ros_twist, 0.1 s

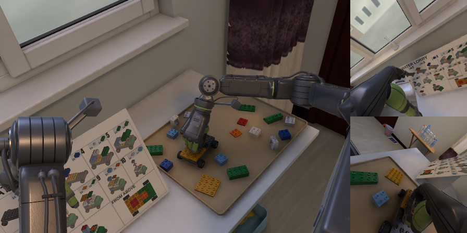R 485 -204 37, 1 1 -100, 0 100 1, 0, tips 18 34 106, 21 45 102, 7 44 67, -10 40 59, -21 40 53. L 530 250 366, 0 0 -100, -100 0 0, 96, tips 15 12 123, 21 -106 124, 4 -106 125, -13 -107 122, -28 -104 102. Base. Camera 117 385 835, 45 -59 -67, -84 -53 -9

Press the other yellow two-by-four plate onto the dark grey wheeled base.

right_twist: {linear: {x: 0.013, y: -0.005, z: 0.071}, angular: {x: 0.01, y: 0.03, z: 0.00}}
right_gripper: {position: 0.000}
right_thumb: {thumb_x: 0.000, thumb_y: 0.000, thumb_z: 0.000}
right_index: {index_x: 0.000, index_y: 0.000, index_z: 0.000}
right_middle: {middle_x: 0.000, middle_y: 0.000, middle_z: -0.010}
right_ring: {ring_x: 0.000, ring_y: 0.000, ring_z: 0.000}
right_little: {little_x: 0.000, little_y: 0.000, little_z: 0.000}
left_twist: {linear: {x: 0.016, y: -0.006, z: -0.006}, angular: {x: 0.00, y: 0.00, z: 0.00}}
left_gripper: {position: 0.096}
left_thumb: {thumb_x: 0.000, thumb_y: 0.000, thumb_z: 0.000}
left_index: {index_x: 0.000, index_y: 0.000, index_z: 0.000}
left_middle: {middle_x: 0.000, middle_y: 0.000, middle_z: 0.000}
left_ring: {ring_x: 0.000, ring_y: 0.000, ring_z: 0.000}
left_little: {little_x: 0.000, little_y: 0.000, little_z: 0.000}
cmd_vel: {linear: {x: 0.000, y: 0.000}, angular: {z: 0.00}}
